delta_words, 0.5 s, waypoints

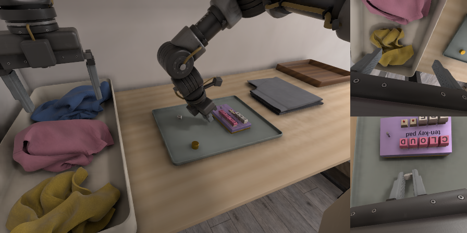R 128 386 524, 44 85 29, 55 0 -83, 17. L -215 172 292, 0 100 0, 91 0 41, 110. Camera 423, 1 59 81, 100 -1 0

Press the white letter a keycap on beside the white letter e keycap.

R right 6 up 9 away 3 tipnear 18 tipleft 26 close 17 L right 1 tipaway 0
